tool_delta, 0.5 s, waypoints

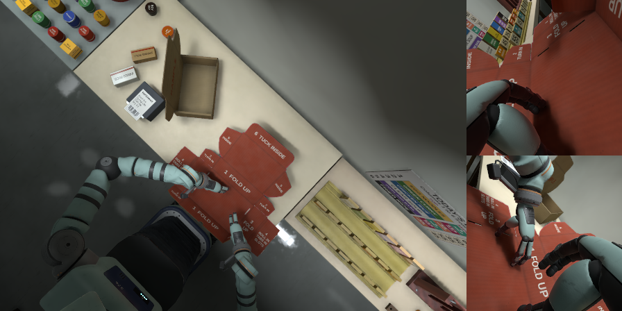R -5 1177 -176, -8 98 20, -13 -21 97, 48, tips 13 10 104, 18 70 106, 3 71 105. L -83 1290 -37, 2 100 0, -95 2 30, 76, tips 13 5 104, 18 -84 105, 3 -84 105. Base. Camera 2084, 0 100 8, 100 0 0

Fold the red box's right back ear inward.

R370513505545518554502t500498500i500500500m500499500 L501501512498501501504t500501500i500500500m501492501 B500500500
